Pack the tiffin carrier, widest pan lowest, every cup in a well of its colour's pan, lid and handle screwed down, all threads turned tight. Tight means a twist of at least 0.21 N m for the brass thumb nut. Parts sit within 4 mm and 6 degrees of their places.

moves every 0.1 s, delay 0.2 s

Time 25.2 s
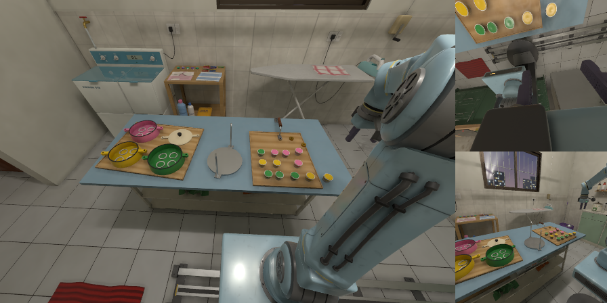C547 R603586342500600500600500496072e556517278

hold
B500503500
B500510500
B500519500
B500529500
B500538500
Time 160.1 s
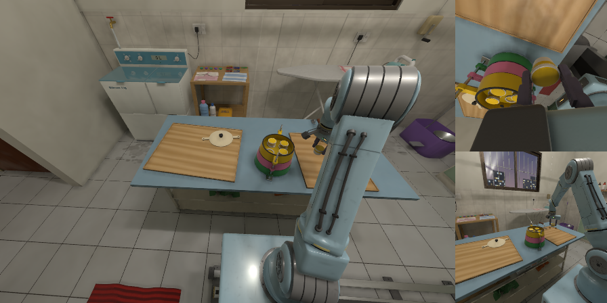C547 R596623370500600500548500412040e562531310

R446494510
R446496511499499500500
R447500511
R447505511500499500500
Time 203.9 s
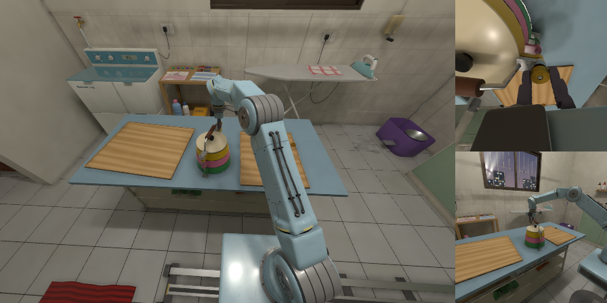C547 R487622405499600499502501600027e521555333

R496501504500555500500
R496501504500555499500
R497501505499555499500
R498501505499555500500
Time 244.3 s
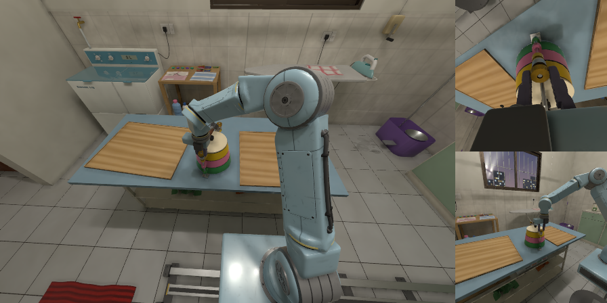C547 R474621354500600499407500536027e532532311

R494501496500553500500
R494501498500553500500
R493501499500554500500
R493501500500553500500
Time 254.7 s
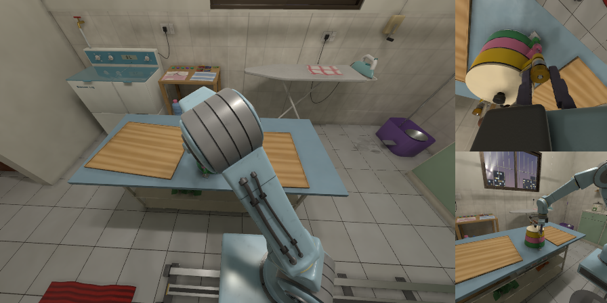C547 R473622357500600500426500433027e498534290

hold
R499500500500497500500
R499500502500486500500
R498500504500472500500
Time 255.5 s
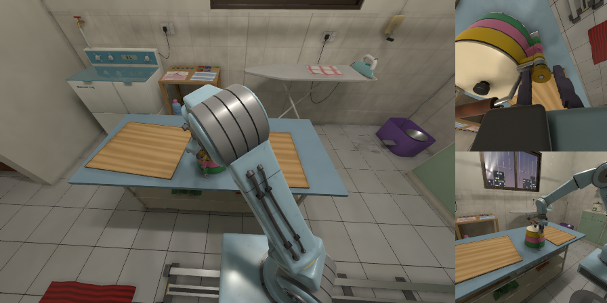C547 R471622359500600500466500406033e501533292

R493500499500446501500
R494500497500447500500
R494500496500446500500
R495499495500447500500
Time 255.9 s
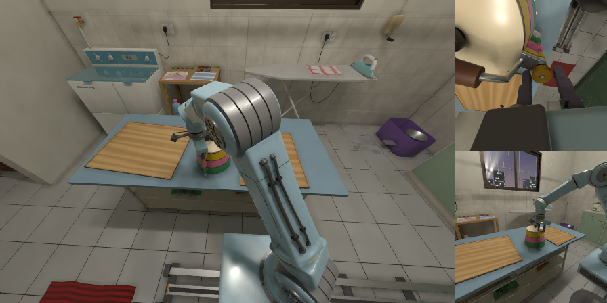C547 R468623359499600499545500411033e506533297

R496500494500446500500
R497500493500446500500
R498500492500446500500
R500500492500446500500
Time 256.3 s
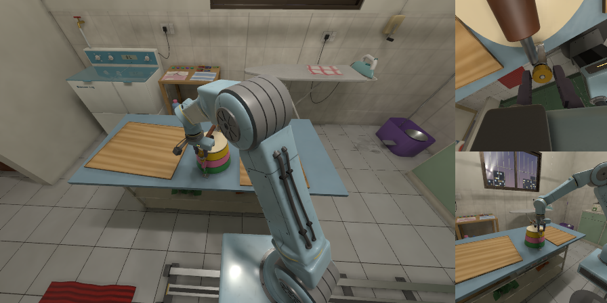C547 R466622356500600499596500470033e510532300

R502500493500446500500
R503500494500446500500
R504500494500447500500
R506500495500446500500
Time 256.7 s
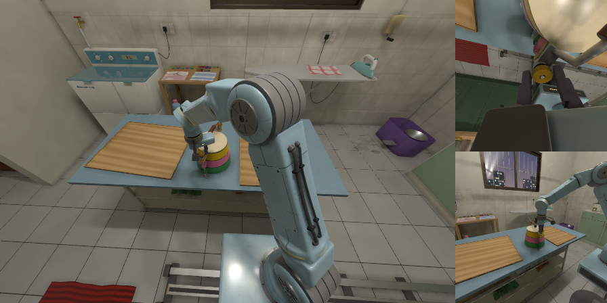C547 R467622353500600499587500550033e515531302

R507500496500446500500
R507500497500446500500
R508500499500445500500
R508500501499447500500
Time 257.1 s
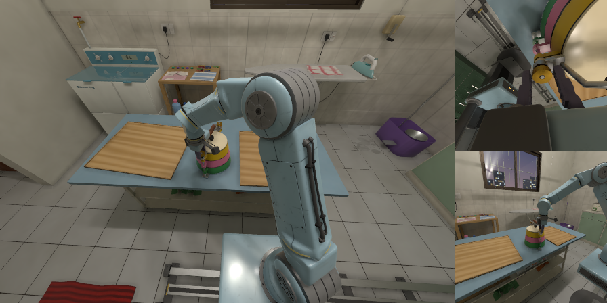C547 R469622351500600500523500597033e521530304

R507500502499446500500
R506500504500446501500
R506500505500445501500
R505500506500448500500
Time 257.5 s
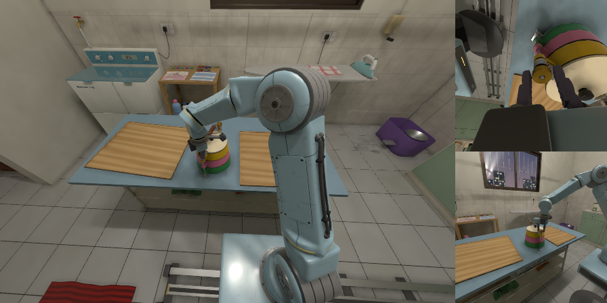C547 R472622352500600499446501584033e527530307

R502500506500456500500
R500500505500465500500
R500500503500481500500
R499500500500494500486
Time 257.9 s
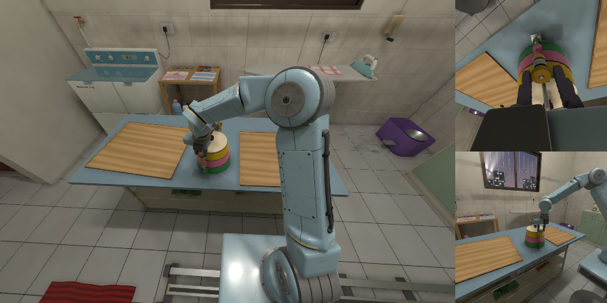C547 R474622354500600500404500527033e533532312

hold
hold
R500500500
hold
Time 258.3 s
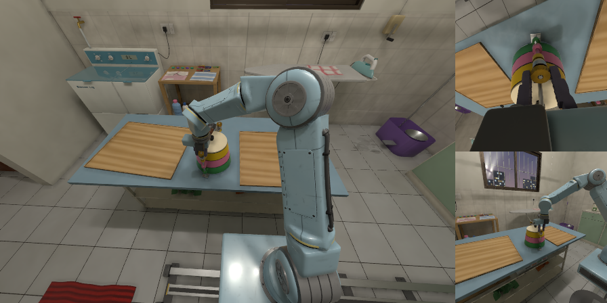C547 R474622354500600500401500517028e534533313

hold
R499500498499513500500
R498500497499528500500
R497500496500541500500
R496500495500549500500
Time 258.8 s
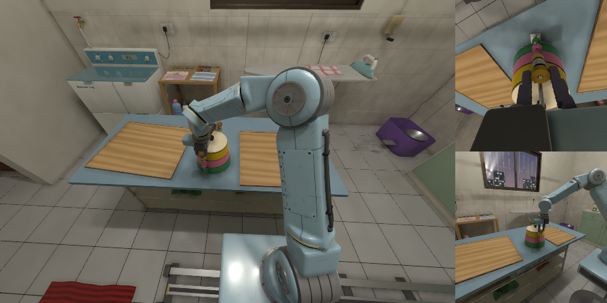C547 R474622354500600499403500524027e533533313

R495500496500553500500
R494500497500553500500
R494500498500553500500
R493501499500555500500
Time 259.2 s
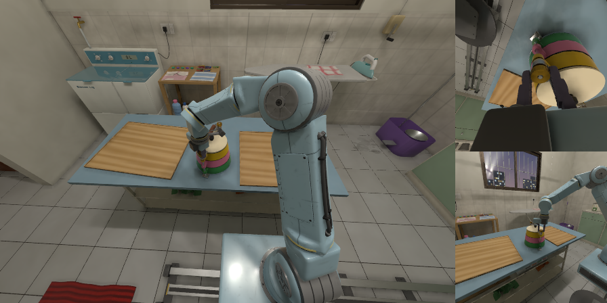C547 R472622352499600499442500581027e529531309

R493501500500554499500
R493501502500554499500
R494501503500554500500
R495501504500554500500
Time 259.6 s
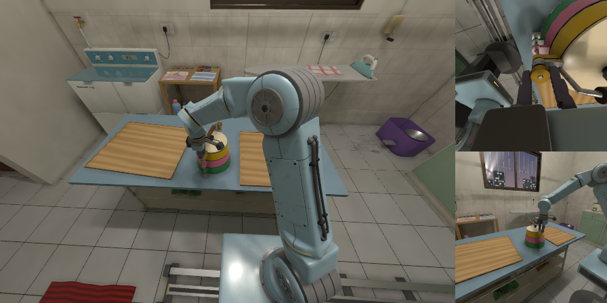C547 R470622352499600499518501598027e523530305

R496501505500553500500
R497501505500554500500
R498501506500554500500
R499501506500554500500
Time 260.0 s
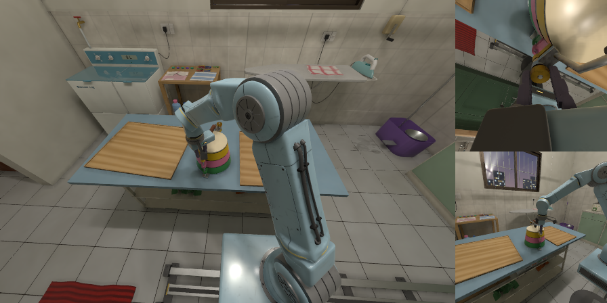C547 R468622353499600500584501555027e517531302

R500501506500555500500
R501501506500554500500
R503501505500554500500
R504501505500555500500
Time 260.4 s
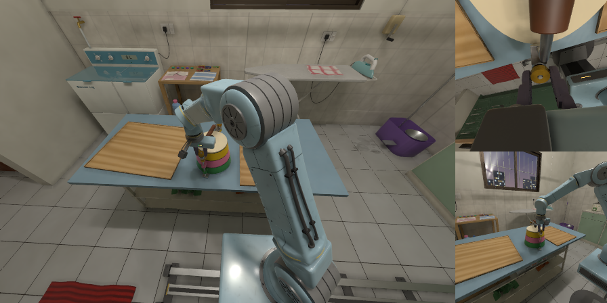C547 R467622356499600500597501476027e512532300

R505501504500554500500
R505501502500554500500
R505501501500554500500
R506501500500554500500
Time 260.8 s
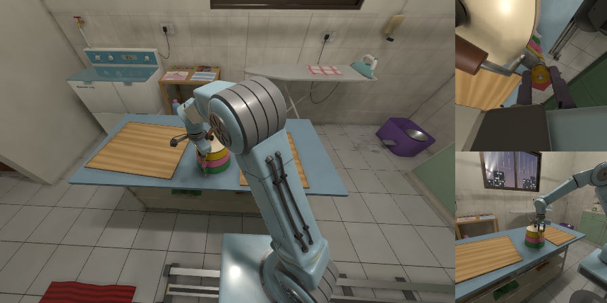C547 R469622358500600500549500413027e507532297

R506501499500554500500
R505501498500552500500
R504501497500545500500
R502501497500535500500
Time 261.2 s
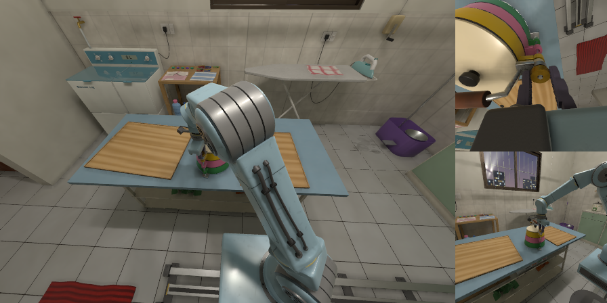C547 R471623358500600500470500404027e502533293

R501501498500519500500
R500501499500506500500
hold
hold
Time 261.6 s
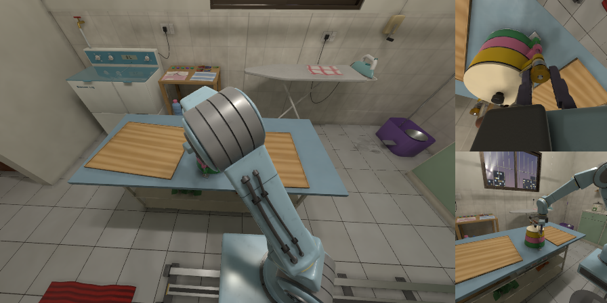C547 R473623357500600500427500432027e499534290

R499501500499499500510
R499501500499499500505
hold
hold
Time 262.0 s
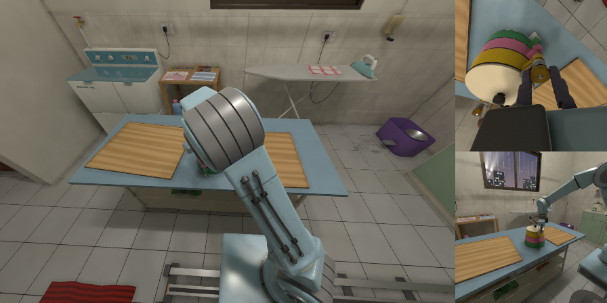C547 R473623358500600499426499433030e499534290

R499500501500492500500
R499500503500479500500
R497500504500465500500
R495500504500454500500
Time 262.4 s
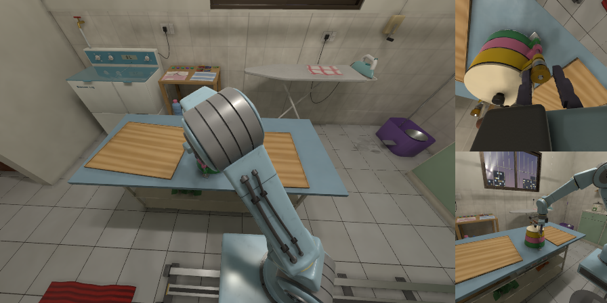C547 R473623358500600499429499430032e499534291

R493500503500448500500
R493500502500446501500
R493499500500446501500
R493499498500446500500
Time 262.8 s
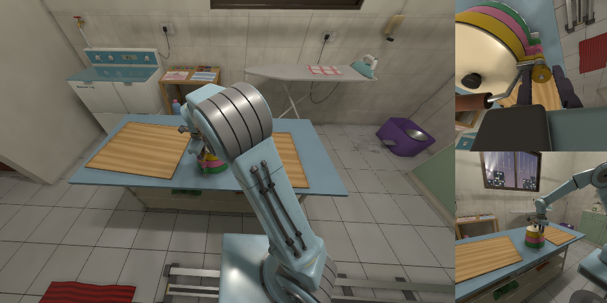C547 R471623359500600499486500401032e503533295

R493500496500446500500
R494500495500447500500
R496500494500447500500
R497500493500446500500
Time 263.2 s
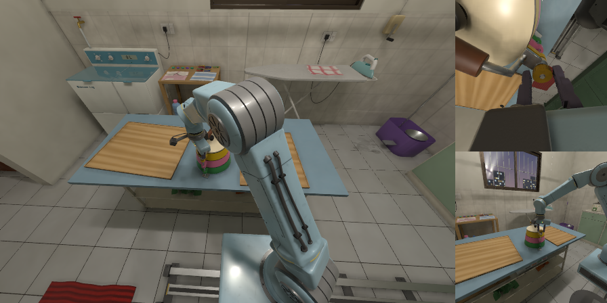C547 R468623358500600500562500422032e508533298

R498501493500446500500
R499500493500447500500
R501500493500447500500
R503500493500446500500
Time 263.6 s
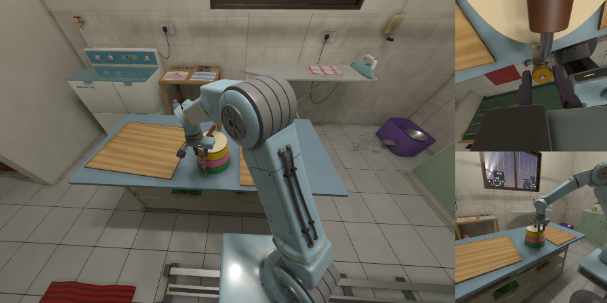C547 R466623355500600500600500492032e512532301

R504500493500446500500
R505500494500446500500
R506500495500447500500
R507500497500446500500
